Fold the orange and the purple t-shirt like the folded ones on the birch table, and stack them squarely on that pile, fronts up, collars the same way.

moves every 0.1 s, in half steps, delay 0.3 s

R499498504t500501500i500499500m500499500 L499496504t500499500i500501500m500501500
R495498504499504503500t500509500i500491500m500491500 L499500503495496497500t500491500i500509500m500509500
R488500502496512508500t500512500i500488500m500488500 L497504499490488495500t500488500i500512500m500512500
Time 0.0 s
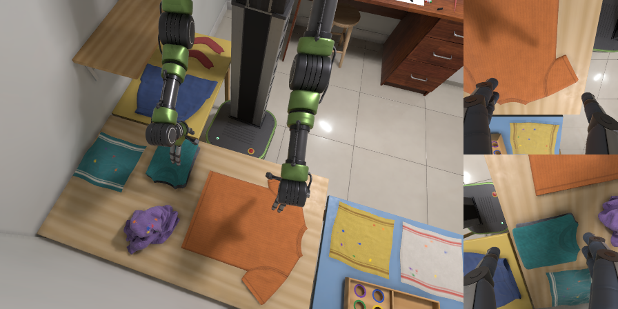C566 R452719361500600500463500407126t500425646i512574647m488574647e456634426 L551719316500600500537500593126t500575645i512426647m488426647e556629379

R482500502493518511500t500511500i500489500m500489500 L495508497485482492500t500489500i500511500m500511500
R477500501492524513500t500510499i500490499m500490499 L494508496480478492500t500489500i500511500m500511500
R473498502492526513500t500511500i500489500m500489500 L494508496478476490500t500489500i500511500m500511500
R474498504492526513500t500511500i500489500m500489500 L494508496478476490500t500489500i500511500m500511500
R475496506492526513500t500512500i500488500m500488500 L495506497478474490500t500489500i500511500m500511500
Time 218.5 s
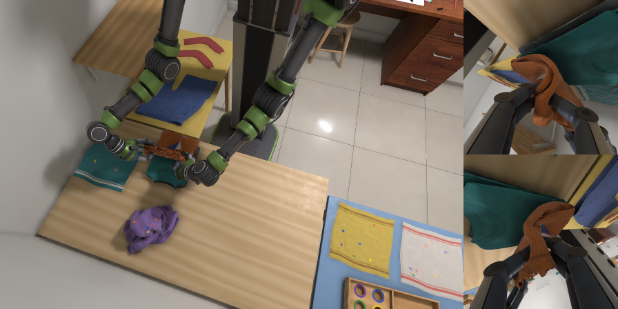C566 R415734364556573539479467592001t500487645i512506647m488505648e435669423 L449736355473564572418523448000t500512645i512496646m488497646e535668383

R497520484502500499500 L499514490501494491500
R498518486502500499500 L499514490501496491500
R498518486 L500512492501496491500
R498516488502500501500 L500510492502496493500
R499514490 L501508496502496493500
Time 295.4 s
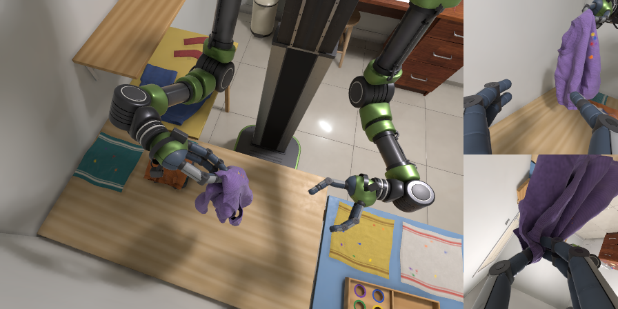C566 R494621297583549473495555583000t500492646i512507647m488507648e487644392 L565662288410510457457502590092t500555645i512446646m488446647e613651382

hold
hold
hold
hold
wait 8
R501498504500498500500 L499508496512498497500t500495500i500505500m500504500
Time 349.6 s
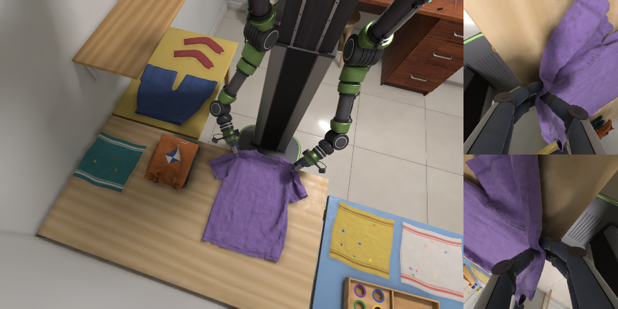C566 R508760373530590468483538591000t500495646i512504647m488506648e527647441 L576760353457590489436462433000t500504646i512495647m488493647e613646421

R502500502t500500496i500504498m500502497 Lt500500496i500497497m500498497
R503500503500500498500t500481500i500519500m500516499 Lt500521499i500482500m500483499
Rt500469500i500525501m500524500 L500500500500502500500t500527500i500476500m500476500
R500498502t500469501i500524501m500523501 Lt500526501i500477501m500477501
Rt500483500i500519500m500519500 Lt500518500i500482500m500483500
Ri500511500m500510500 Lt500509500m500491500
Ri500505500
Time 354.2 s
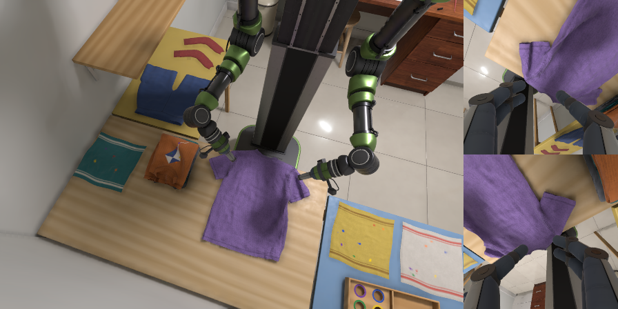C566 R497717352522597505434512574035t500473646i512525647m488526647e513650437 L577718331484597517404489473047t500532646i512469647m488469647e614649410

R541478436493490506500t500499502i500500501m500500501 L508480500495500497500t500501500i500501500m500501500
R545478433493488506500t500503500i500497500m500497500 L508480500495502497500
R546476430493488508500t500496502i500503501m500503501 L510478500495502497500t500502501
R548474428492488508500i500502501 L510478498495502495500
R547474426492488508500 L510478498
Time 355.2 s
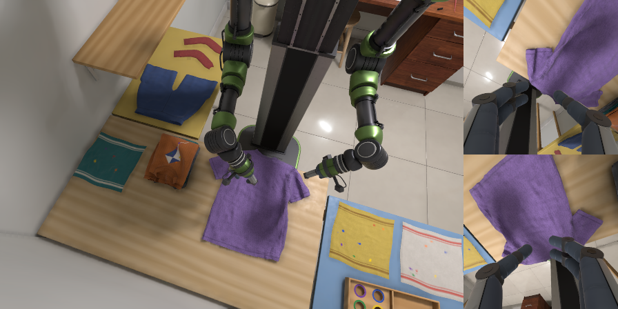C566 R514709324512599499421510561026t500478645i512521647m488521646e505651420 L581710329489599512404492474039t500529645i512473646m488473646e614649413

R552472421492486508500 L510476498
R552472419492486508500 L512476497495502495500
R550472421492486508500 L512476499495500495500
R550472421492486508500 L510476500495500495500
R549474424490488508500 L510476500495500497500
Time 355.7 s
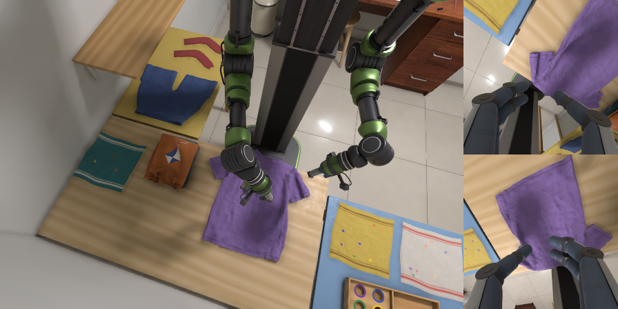C566 R525703306506600494415508552026t500478645i512521647m488521646e506650405 L583705328492599508403495475039t500529645i512473646m488473646e614648414

R547474426491488506500 L510476500495500497500
R546474429491488506500 L510478500495500497500
R544474431493488506500 L508480498497502495500
R543476433492488508500 L508480498497502495500
R540478438493488508500 L506480499
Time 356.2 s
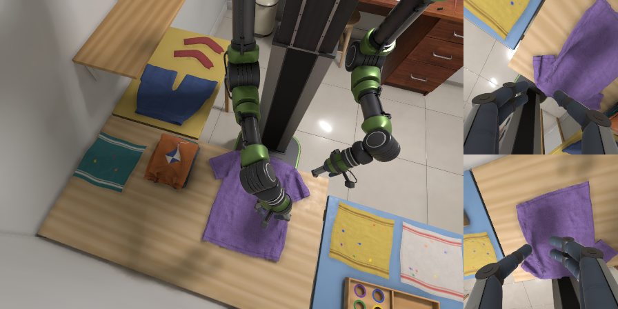C566 R536698289500599489410505543026t500478645i512521647m488521646e510645389 L586700328495600505403496476039t500529645i512473646m488473646e614648415

R539480442493490506500 L506480501495500497500
R534480448493490506500 L506484501
R532480452493492506500 L506484501497500497500
R527482457495492505500 L506486501497500497500
R524484462495494503500 L504486501
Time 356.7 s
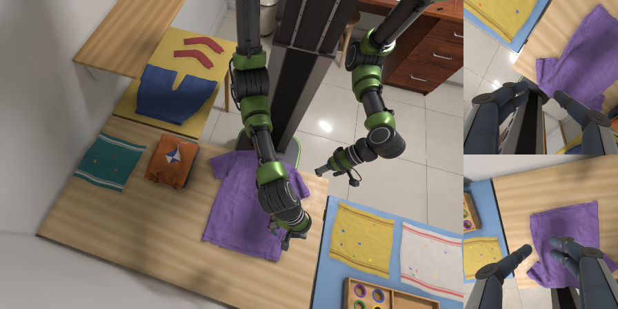C566 R545693274497599484406502535026t500478645i512521647m488521646e515637374 L588696327498600503403499476039t500529645i512473646m488473646e614648416

R517490474
R508494490498498500500
R502498500500498500500
hold
hold
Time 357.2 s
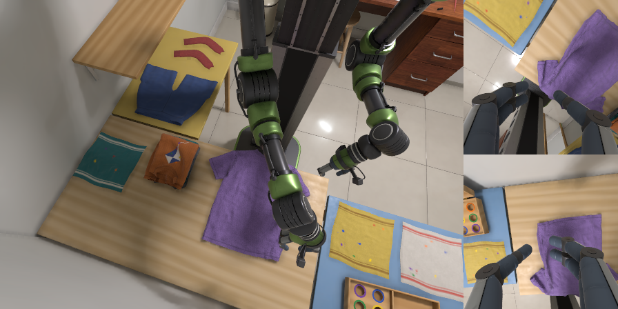C566 R551690264494598480404500529026t500478645i512521647m488521646e518631365 L589693327500600501403500476039t500529645i512473646m488473646e614648416

hold
hold
R498498502
R497496505 L499498504
hold
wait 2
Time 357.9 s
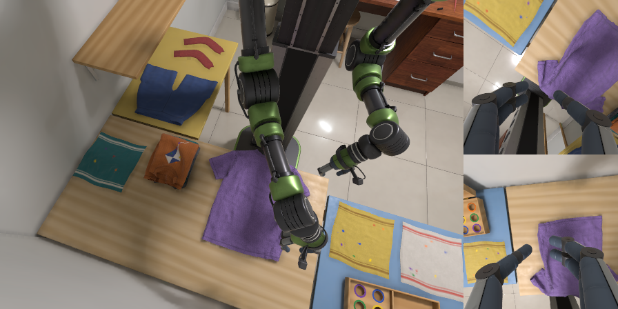C566 R551690264494598480404500529026t500478645i512521647m488521646e519630365 L589693327500600501403500476039t500529645i512473646m488473646e614648416

L498498502
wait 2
R498500502 L498502502
R498508502e500506498 L498508502e500508498
R498520502e500518498 L498520502e500520498
R498532502e500534498 L498532502e500536498
R500544502e500544498 L498544502e500546498
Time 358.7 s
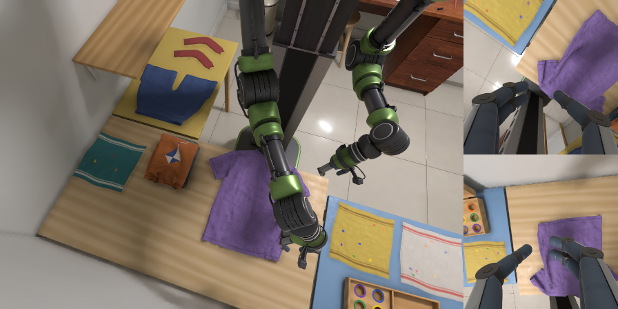C566 R551690264494598480404500529026t500478645i512521647m488521646e518630365 L589693327500600501403500476039t500529645i512473646m488473646e614648416

R500554502e500550498 L498556502e500552500
R500562502e502552498 L500562502e500554500
R498562502e500552498 L500562502e500554500
R498556502e500552498 L500558502e500554500
R498552502e500552498 L498554502e500554500
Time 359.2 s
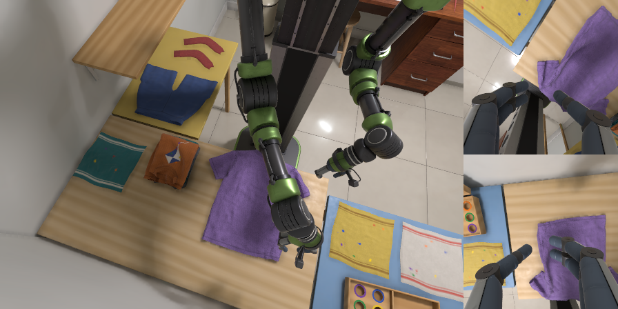C566 R551698264494598480404500529026t500478645i512521647m488521646e519637365 L589700327500600501403500476039t500529645i512473646m488473646e614655416

R498552502e500552498 L499552504e500554500
R498550502e500552500 L498550502e500554498
R498550502e500552500 L498550502e500554498
R498552502e500552500 L498552502e500554498
R499550504e500552500 L498550502e500554498
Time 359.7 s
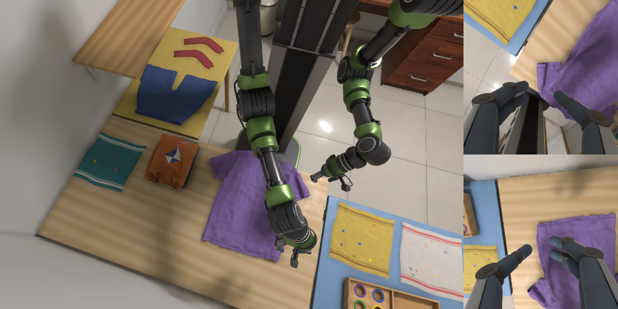C566 R551710264494598480404500529026t500478645i512521647m488521646e519649365 L589713327500600501403500476039t500529645i512473646m488473646e614666416

R501550504e500552500 L498552502e500552498
R500546502e500550500 L500548502e500552498
R500550502e500550498 L500550502e500552498
R498548502e500550498 L500548502e500552498
R498552502e500550498 L498550502e500552498
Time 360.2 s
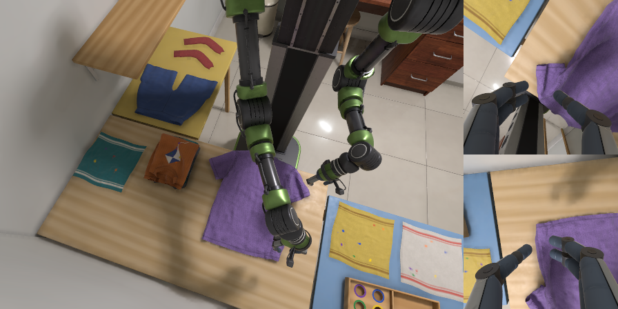C566 R551722264494598480404500529026t500478645i512521647m488521646e518660365 L589724327500600501403500476039t500529645i512473646m488473646e614678416

R498550502e500550498 L498552502e500552498
R498550502e500550498 L498550502e500552498
R498548502e500550498 L498548502e500552498
R498548502e500550500 L498548502e500552498
R498544502e500552500 L498544502e500552498
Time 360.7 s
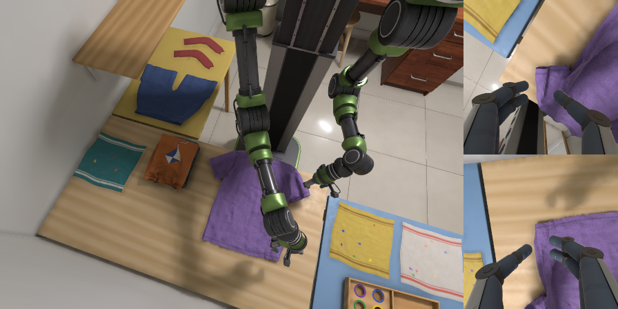C566 R551733264494598480404500529026t500478645i512521647m488521646e519671365 L589735327500600501403500476039t500529645i512473646m488473646e614689416

R500534502e500550500 L500536502e500552498
R500522502e500536500 L500524502e500538498
R500510502
hold
L498500502
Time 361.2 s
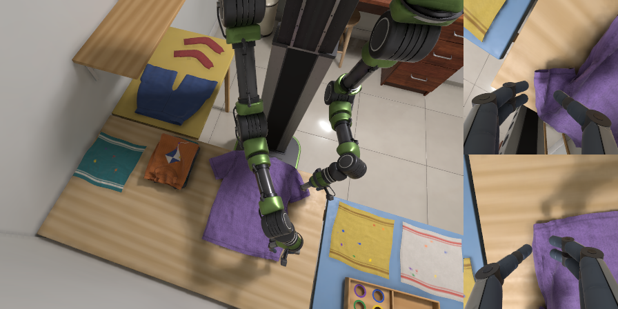C566 R551743264494598480404500529026t500478645i512521647m488521646e518682365 L589745327500600501403500476039t500529645i512473646m488473646e614700416

hold
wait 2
R498508502 L498506502
R497516503 L498514502
R497526503 L497522505
R496532501502500500500 L497528505
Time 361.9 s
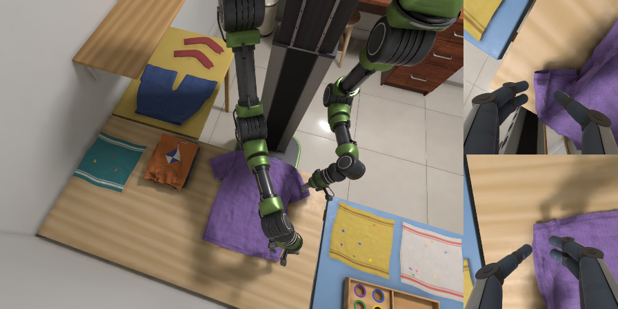C566 R551744264494598480404500529026t500478645i512521647m488521646e519684365 L589747327500600501403500476039t500529645i512473646m488473646e614702416

R496536501 L495532505
R496538501502500500500 L495534505498502500500
R494540501502500500500 L495534503
R495542503 L495534505
R496540501502500500500 L497534505
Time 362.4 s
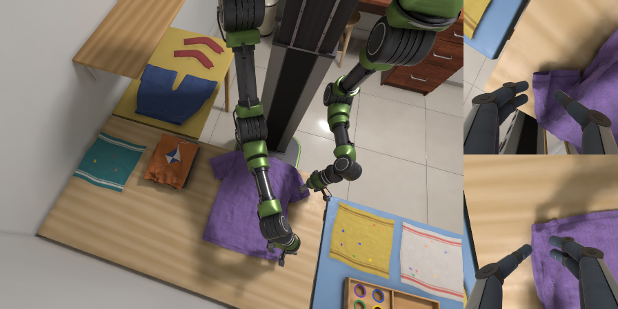C566 R550750264494598481404500529026t500478645i512521647m488521646e518683364 L588752327500600501403500476039t500529645i512473646m488473646e614702417

R497536503 L497532505
R496532501502500500500 L497528503
R497526503 L497522503
L497514503
R498506502
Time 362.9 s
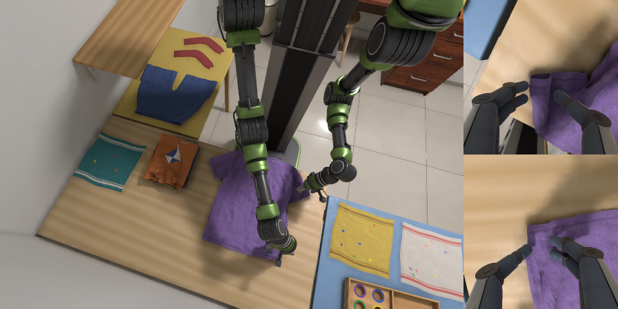C566 R550759264495598483404500529026t500478645i512521647m488521646e519681361 L587760328500600500403500477039t500529645i512473646m488473646e615702418

hold
hold
hold
R498500502
R498502502 L500502502
R498506502 L500504502
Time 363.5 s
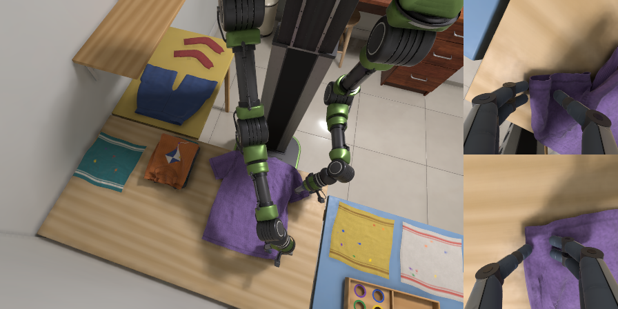C566 R549762264495598483404500529026t500478645i512521647m488521646e519679359 L587762328500600500403500477039t500529645i512473646m488473646e615702418

R498506500 L498506502
R498508500 L498506500
R498506500 L498506500
R500506500
R500506500 L500504502
R498508500m500500501 L500506502
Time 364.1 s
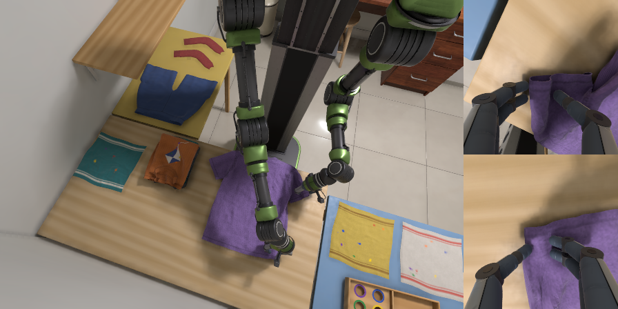C566 R549763264495598483404500529026t500478645i512521647m488521646e519678358 L587763328500600500403500477039t500529645i512473646m488473646e615702418

L500506502
R498506502 L498506502
R499504504 L498506500
Rm500501502
Rm500502502 L500506502
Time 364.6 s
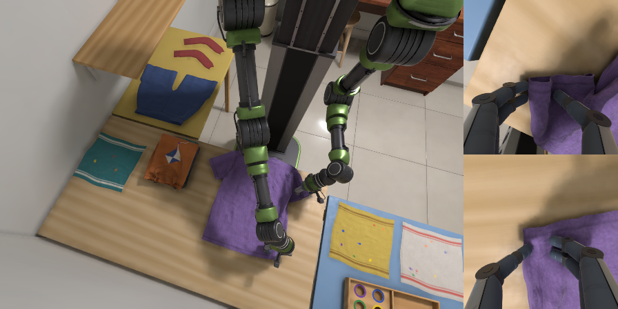C566 R549764264494598483404500529026t500478645i512521647m488520646e519676356 L587764328500600500403500477039t500529645i512473646m488473646e615702418

hold
hold
Rt500504500i500496500m500497501 Lt500497500i500504500m500503500
Ri500495500m500496500 L500504502t500496500m500504500
R497506505t500505500i500495500 L498504502i500504500
R495506505t500505500i500495500m500495500 L498504500t500496500i500504500m500504500
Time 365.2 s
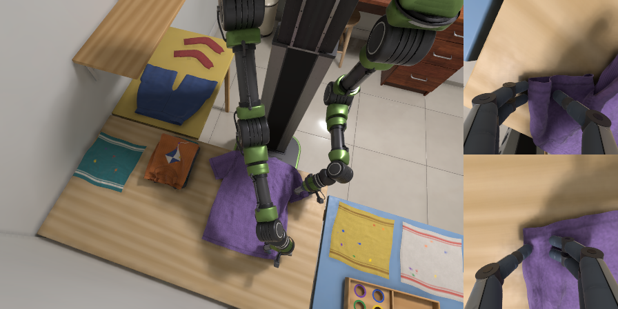C566 R549764264494598483404499529026t500478645i512521647m488520646e519677356 L587765328499600500403499477038t500528645i512473646m488473646e615702418

R495504505t500505500i500495500 L496504501i500504500m500504500
R495504505t500505500i500495500 Lt500496500i500504500m500504500
R495504505t500505500i500495500m500497501 L497504503i500504500m500504500
R493506506t500505500i500495500m500497501 Lt500497500i500504500m500504500
Rt500505500i500495500m500497501 L497506503t500497501i500504501m500504501
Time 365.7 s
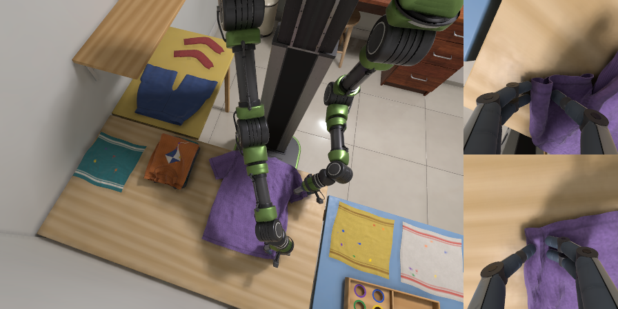C566 R548764264494598483404499529013t500484645i512515647m488515646e519677357 L586765328499600500403499477029t500524645i512478646m488478646e615702417

R493506506t500505500i500494500m500496501 L496504501t500497501i500504500m500504500
Rt500505500i500494500 Lt500497501i500505500m500505500
Rt500505500i500494500m500496501 L498506500t500496501i500506500m500505500
Rt500502500i500492499m500501501 L498506502t500496500i500505500m500505500
R499506504t500511495i500490496m500494498 L498506502t500495500i500505500m500505500
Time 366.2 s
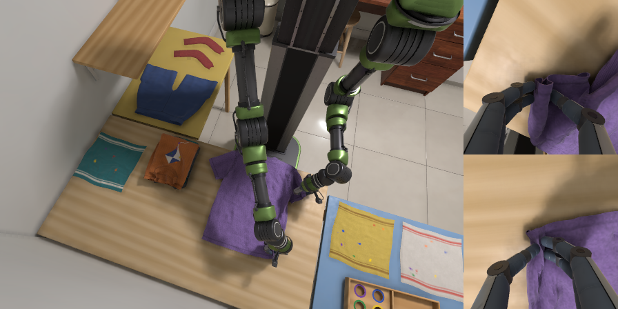C566 R547764264495598483404500529001t500491646i512508647m488511646e518678358 L585764328499600499403499477019t500520645i512484647m488483647e615702417

Rt500520490i500484492m500487495 Lt500495500i500506500m500505500
Rt500526485i500479488m500482492 Lm500505500
Lt500496501i500506500m500505500
R499504504t500523487 Lt500496501i500506500m500506500
Lt500501500i500506499m500506499
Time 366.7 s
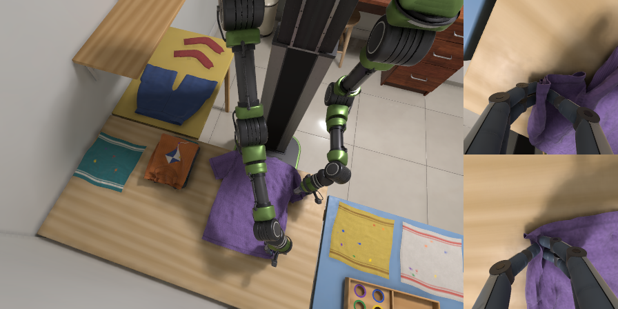C566 R547764264495598483404500529000t500492647i512506648m488509646e518678358 L585764327499600499403499477006t500514645i512491647m488490647e615702417

Lm500507499
Lt500490496i500509496m500508496
Lt500481492i500514493m500513493
Lt500475488i500518490m500517490
hold
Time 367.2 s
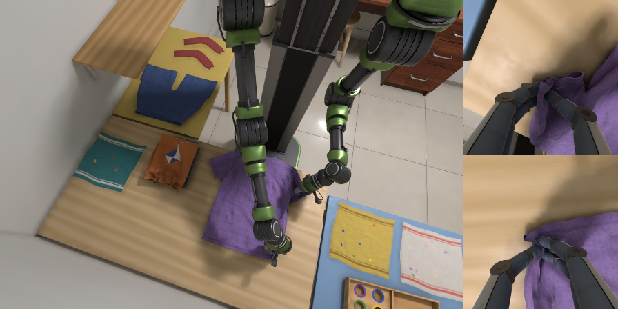C566 R547764264495598483404500529000t500494646i512505648m488507645e518678358 L585764327499600499403499477000t500513645i512496648m488495647e616702417

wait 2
R499502504500500498500 L499500504
R499498504 L497494505500502498500
R499494504 L495486507500504498500
R499492504499500496500 L495480507
R497488505 L493476508500504500500
R497488505499500496500 L490476508502504500500
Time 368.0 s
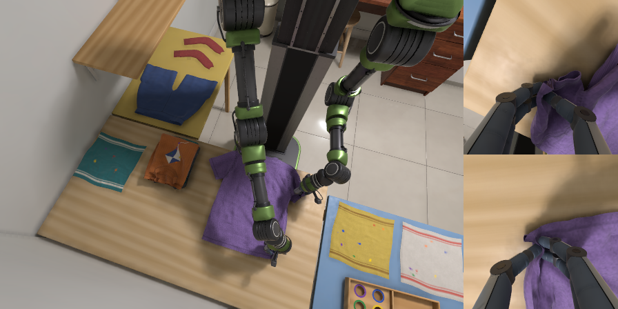C566 R547764264495598483404501529000t500494646i512505648m488507645e518679358 L584764328500600500403500478000t500510645i512497647m488496647e616702417

R497486503499500496500 L487476507502506500500
R497486503499500496500 L485476507
R495486503499500494500 L483476508500506498500
R495488503 L482476510500506498500
R493488504499500494500 L478476511500510500500
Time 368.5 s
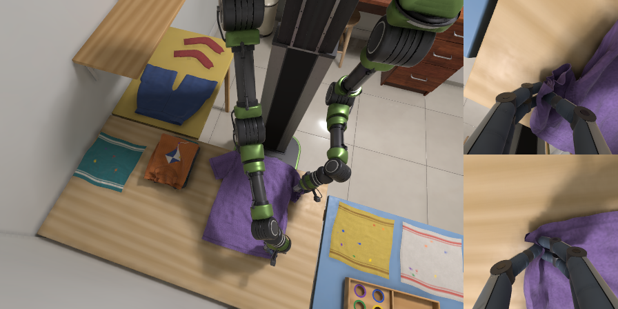C566 R546762265498598482404503528000t500494645i512505648m488506645e517681360 L583759329500600500402500481000t500510645i512497647m488496647e617702417

R493488504499500494500 L474476512500512500500
R489488505496500493500 L468474513500514502500
R487488507496500493500 L464472514500514500500
R485488507496500493500 L460472515500514500500
R485488507496500493500 L457474518500514500500
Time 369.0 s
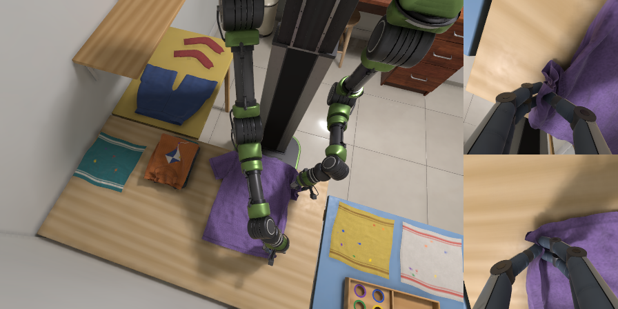C566 R545760265502598482404507528000t500494645i512505648m488506645e515683362 L578754331501600500401501487000t500510645i512497647m488496647e618702416

R483488506496502493500 L453476519500516500500
R481490508496500493500 L453480519500516502500
R481492508496500493500 L452484517500516502500
R481494508496500493500 L453488519500516500500
R481498506496502491500 L453494519500516500500
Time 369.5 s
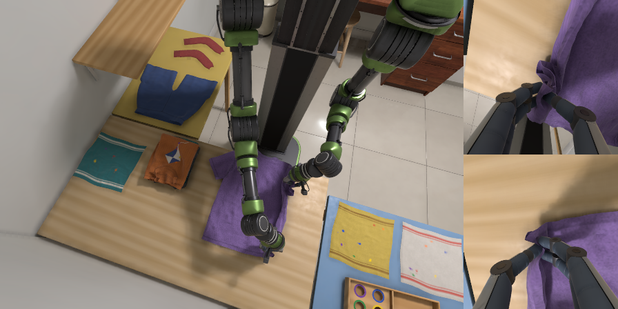C566 R542757266507598479405513529000t500494645i512505648m488506645e512686366 L570749334501600500400501498000t500510645i512497647m488496647e621702413

R483498506496500491500 L453498519500514500500
R483500508496500491500 L454502516502514502500
R481500508496500491500 L454502516502514502500
R481500508496500491500 L457504518500514500500
R481500506496500493500 L457504518500514500500
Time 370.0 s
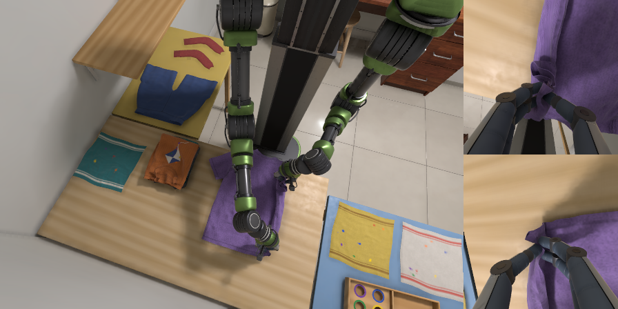C566 R539757267513596476406520528000t500494645i512505648m488506645e510689369 L559747337501600500400501510000t500510645i512497647m488496647e622703408

R481500506496500493500 L457506518500514500500
R481502508496502493500 L458506515500514502500
R483502508496502491500 L458506515500514502500
R485502507496500493500 L460508515500514502500
R485500505496500493500 L462510514500512500500
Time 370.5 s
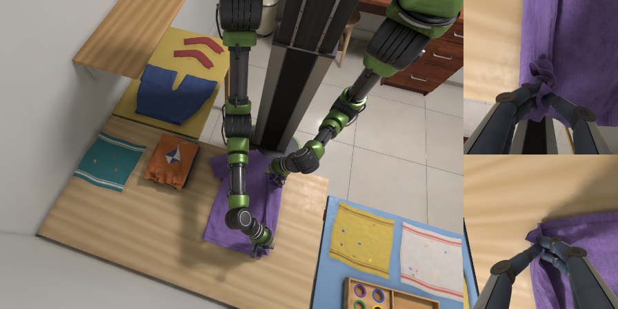C566 R535757268519595474408526528000t500494645i512505648m488506645e507690372 L550749340501600500402501520000t500510645i512497647m488496647e621704403

R487502505496500493500 L464512514500510500500
R487504507498500492500 L464514514500508500500
R487504507498500492500 L466514514500508500500
R487504507499500494500 L468514513500508502500
R489504505499500494500 L470516513500508502500
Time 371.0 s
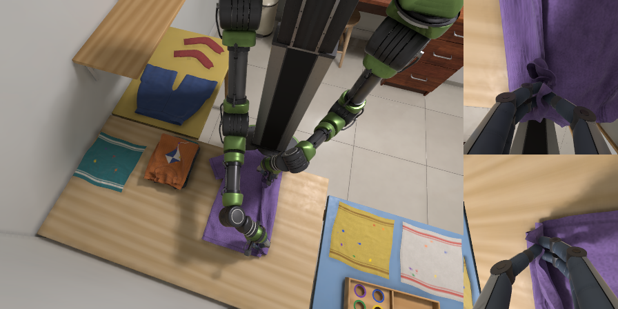C566 R532758269524593471409532527000t500494645i512505648m488506645e505692374 L542751343501600500404501529000t500510645i512497647m488496647e619705399

R491504504499500494500 L474516512500508500500
R491504504499500494500 L475516509500506500500
R493504504497500495500 L477514509500506500500
R493504504 L479512509
L487508507500504500500
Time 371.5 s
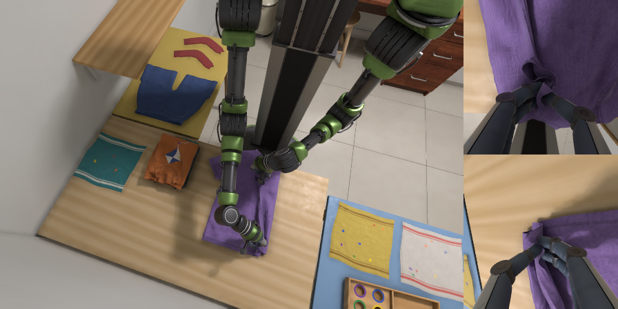C566 R530759270529591471411537527000t500494645i512505648m488506645e503692374 L535754345501600500406501534000t500510645i512497647m488496647e617705396

R498500502500500498500
hold
hold
hold
hold
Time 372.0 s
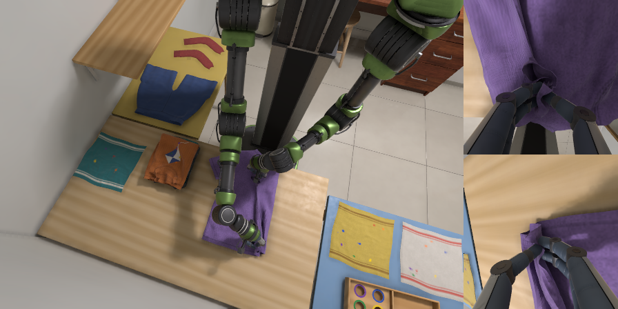C566 R528760270531590469412539527000t500494645i512505648m488506645e502692375 L532756346501600501407501537000t500510645i512497647m488496647e615705394

hold
hold
R502498502
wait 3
R498500502 L500502502
R497500503500500498500 L500504502498502500500
R493502506 L500506502
R493502504497500497500 L500506502498504500500
R493504504497500495500 L500508502500504502500
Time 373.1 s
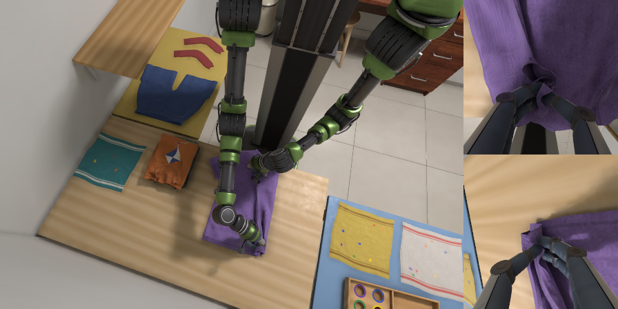C566 R529760270531590469412540527000t500494645i512505648m488506645e502692374 L532756346501600501407501537000t500510645i512497647m488496647e615705394

R491504504497500495500 L501508504500504502500
R491504504499500494500 L500510502500504502500
R493504504 L500508502500504500500
R495504503499500496500 L500508502500504500500
R495502503497500497500
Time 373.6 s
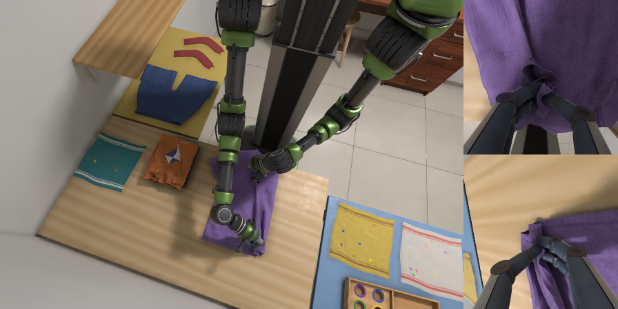C566 R527760270534589468413542526000t500494645i512505648m488506645e501692375 L532758347500600500408500539000t500510645i512497647m488496647e615705394

hold
hold
L502500502
hold
hold
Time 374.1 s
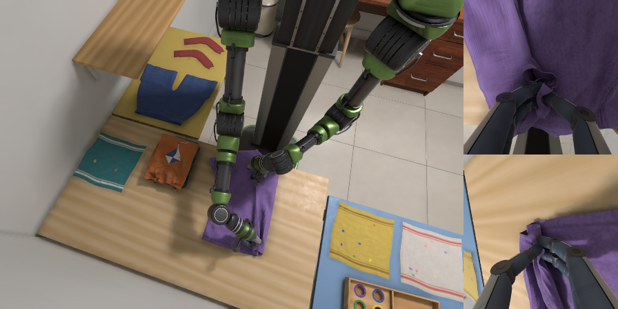C566 R526761271536587467415545525000t500494645i512505648m488506645e500692374 L532760347500600500409500541000t500510645i512497647m488496647e615705394

L500500502
hold
Rt500522487i500481490 Lt500479489
Rt500515491i500488493m500491496 Lt500486492i500511493m500509494
Rt500496497i500506498m500506499 Lt500503499i500492499m500491499
Rt500480500i500518500m500519501 Lt500519501i500481499m500477500
Rt500478501i500518500m500522502 Lt500523502i500474500
Rt500480502i500519501 Lt500519502m500480501
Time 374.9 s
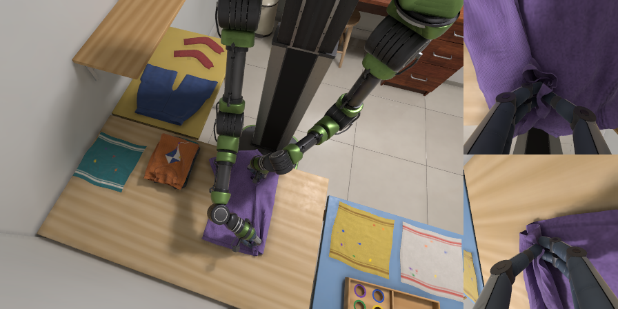C566 R526761271536587467415545525000t500494645i512505647m488506645e500692375 L532760347500600500409500541000t500510644i512496647m488496646e615705394

Rt500491501i500511500m500508501 Lt500509500
Rt500497500i500506500m500503500 Lt500502500m500495500
Rm500503500
hold
hold
